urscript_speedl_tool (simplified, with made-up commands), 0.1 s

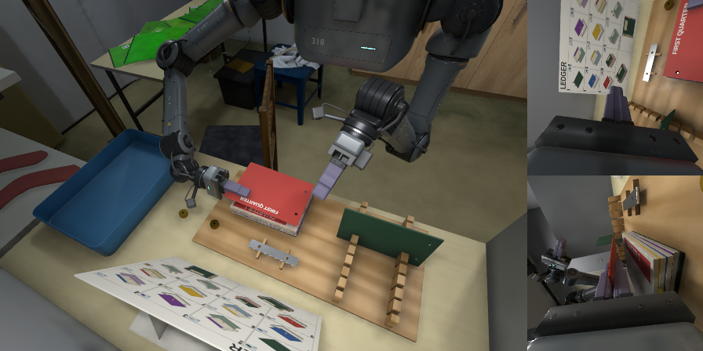R -97 618 444, 90 9 -42, -8 100 4, 6. L 84 445 317, -54 65 -54, 30 74 60, 0. Base. Camera 704, -6 77 64, 100 7 0

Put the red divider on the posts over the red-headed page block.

right: speedl(in_tool([-0.005, 0.012, 0.004, 0.00, 0.00, 0.00]), a=5)
right: rq_move(255)
left: speedl(in_tool([0.000, 0.000, 0.000, 0.00, 0.00, 0.00]), a=5)
left: rq_move(255)
set_base([0.000, 0.000, 0.00])
